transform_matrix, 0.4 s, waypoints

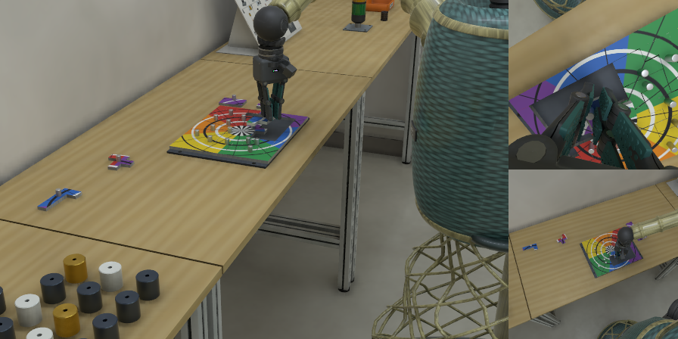R 515 -305 74, 0 1 -100, 90 44 0, 11. Base. Camera 485 1478 747, 4 -90 -43, -100 -4 -1
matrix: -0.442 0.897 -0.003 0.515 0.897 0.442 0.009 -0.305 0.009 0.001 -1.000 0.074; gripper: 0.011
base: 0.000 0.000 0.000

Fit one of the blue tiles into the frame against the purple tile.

matrix: -0.501 0.865 -0.007 0.508 0.865 0.501 0.010 -0.302 0.012 -0.002 -1.000 0.050; gripper: 0.007
